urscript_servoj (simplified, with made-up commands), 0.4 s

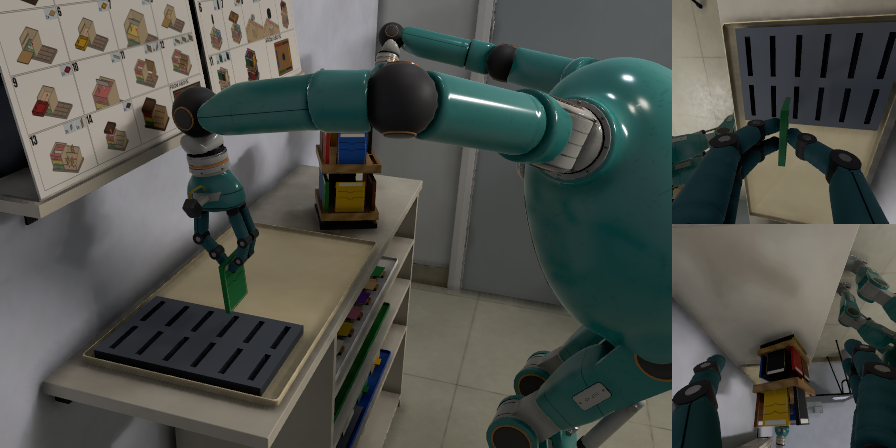R joints 101 59 -55 55 116 -96 -172, 619 -221 173, -14 55 -82, -97 -23 1, 126, tips 0 -75 146, 12 74 147, -12 74 147. L joints 128 97 -117 73 -64 87 7, 467 550 140, -14 -8 -99, 97 19 -16, 3, tips 0 10 145, 12 -10 147, -12 -10 147. Torso joints 384. Base. Camera -141 1273 611, 46 -79 -40, -86 -51 3
right: servoj([1.7562, 1.0376, -0.9658, 0.9544, 2.0289, -1.6719, -3.0002])
right: rq_move(0)
right: set_thumb([0.000, -0.075, 0.146])
right: set_index([0.012, 0.074, 0.147])
right: set_middle([-0.012, 0.074, 0.147])
left: servoj([2.2384, 1.6933, -2.0364, 1.2701, -1.1166, 1.5124, 0.1174])
left: rq_move(250)
left: set_thumb([0.000, 0.010, 0.145])
left: set_index([0.012, -0.010, 0.147])
left: set_middle([-0.012, -0.010, 0.147])
set_torso([0.384])
set_base([0.000, 0.000, 0.0000])

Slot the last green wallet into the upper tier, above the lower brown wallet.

right: servoj([1.7573, 1.0394, -0.9650, 0.9565, 2.0294, -1.6720, -2.9990])
left: servoj([2.3469, 1.5792, -2.0144, 1.4214, -1.0200, 1.6794, 0.3903])
left: rq_move(255)
left: set_thumb([0.000, -0.005, 0.138])
left: set_index([0.012, 0.001, 0.142])
left: set_middle([-0.012, 0.001, 0.142])
set_base([0.000, 0.000, 0.0001])
